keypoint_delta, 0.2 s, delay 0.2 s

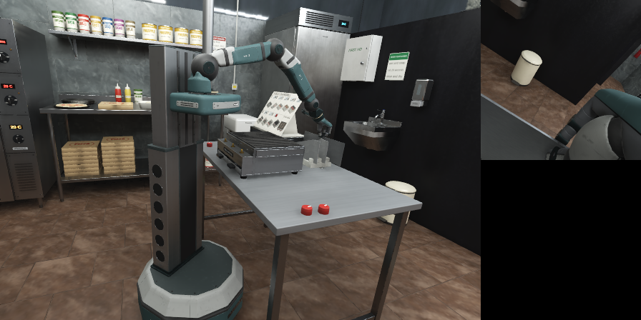R 493 283 1468, 3 99 15, 96 -7 26, 0, tips 15 42 124, 17 53 125, 6 44 65. Base. Camera 1205, 2 29 96, 100 -6 0

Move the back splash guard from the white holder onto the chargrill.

R500484500496501499505500502t504526487i505474487m500501497 B500500500
